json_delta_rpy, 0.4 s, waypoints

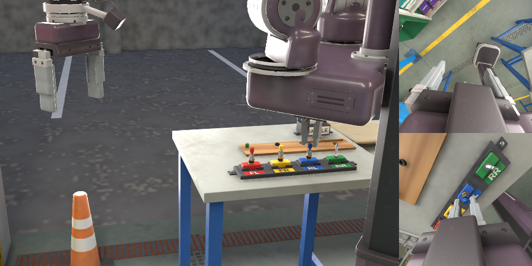R 158 -319 85, 0 -1 -100, -100 -3 0, 24. L 323 432 357, 0 0 -100, 0 -100 0, 94. Base. Camera -262 970 562, 50 -80 -33, -85 -53 1

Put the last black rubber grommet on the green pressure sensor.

{"right": {"position": {"x": 9.5, "y": -7.3, "z": 15.2}, "rotation": {"roll": 0.0, "pitch": 0.0, "yaw": 3.0}}, "left": {"position": {"x": 0.1, "y": -0.1, "z": 0.0}}, "base": {"forward": -0.1, "left": 0.0, "turn_left": 0.0}}
